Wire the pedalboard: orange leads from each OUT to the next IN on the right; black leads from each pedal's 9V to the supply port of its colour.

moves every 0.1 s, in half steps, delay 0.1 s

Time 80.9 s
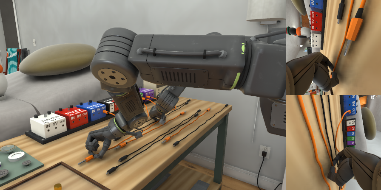C514 R523595487537576553418500558000t515531590i516546592m505537558r492533552l483533547e577509473 L462595404461577449579500439000t515470590i516454591m506463557r492467551l482467546e493511355

R504402500t500502499i500496498r500501498l500501499e521432508 L502400500t500497499i500503499r500499499l500499499e504438478
R504382500m500501500r500501499e528420506 L502382498m499500500r499498500e506426470
R502372500m500500501e532416502 L502370498m500500501l500500501e508422469
R502370498r500501500e531410492 L502370498e513424467
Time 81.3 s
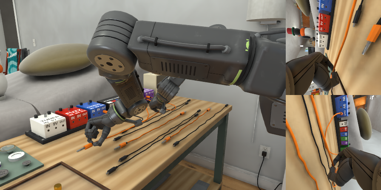C514 R523585487537576553418500558000t515531590i516546592m505537555r492534550l482533545e580499474 L462585404461577449579500439000t515470591i516455592m506463555r492466550l482466545e493502351

R502378500e527410484 L502378498e522418478
R502388498e525422482 L502390500t501496498i501504498e523422486
R502406500e525440486 L502404498t501497499i501503499e521436488
R502422500e523458492 L502422500e517456487
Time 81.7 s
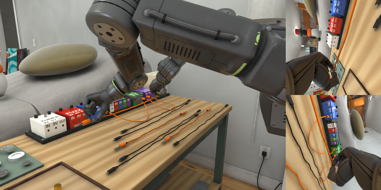C514 R523562487537576553418500557000t515531590i516546592m505537556r492535550l482534545e585484473 L462562404461577449579500439000t514470591i516455592m506463556r491465550l482466546e496488346

R502450500e514476495 L502450500
L502474500
hold
hold
